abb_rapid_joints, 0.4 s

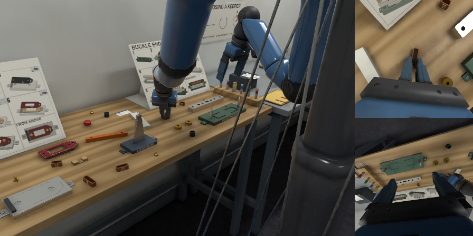R joints 17 -7 133 4 -113 -15, 396 -294 1051, 25 0 -97, 0 100 0, 94. L joints -33 33 41 8 -51 161, 579 -136 860, 27 -30 -91, -75 -67 0, 15. Torso joints 809. Base. Camera -304 613 1380, 67 -62 -42, -66 -75 4
T_ROB_R: MoveAbsJ [16.7,-6.7,133.2,4.3,-112.6,-14.7], vmax, fine, tool0;
T_ROB_R: g_MoveTo 94.0;
T_ROB_L: MoveAbsJ [-32.9,32.8,40.9,8.0,-50.7,160.9], vmax, fine, tool0;
T_ROB_L: g_MoveTo 14.7;
Set_torso [808.8];
Set_base [0.0,0.0,0.0];

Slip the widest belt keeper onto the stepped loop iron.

T_ROB_R: MoveAbsJ [16.6,-6.7,133.3,4.3,-112.6,-14.6], vmax, fine, tool0;
T_ROB_L: MoveAbsJ [-31.4,26.8,58.8,8.8,-63.1,157.8], vmax, fine, tool0;
T_ROB_L: g_MoveTo 11.1;
